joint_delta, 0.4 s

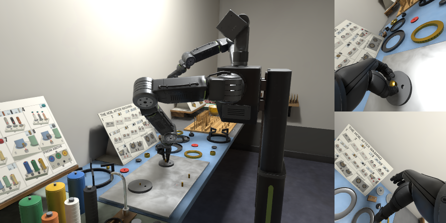R joints -9 131 9 121 96 -39 49, 480 -306 368, 0 0 -100, 100 0 0, 81, tips 13 -10 103, 18 89 104, 3 89 105, -11 90 102, -24 88 86. L joints 91 24 -140 116 7 -34 96, 392 24 38, 1 -1 -100, -61 79 -1, 21, tips 12 -22 105, 20 -56 105, 5 -56 105, -8 -34 55, -18 -33 50. Torso joints 780. Base. Camera -52 1158 555, 35 -91 -21, -93 -36 0

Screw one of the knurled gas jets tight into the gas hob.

R499500500499501500499500 L352531662533592178566499t500500500i500500500m500500500r500500500l500500499 B500500500
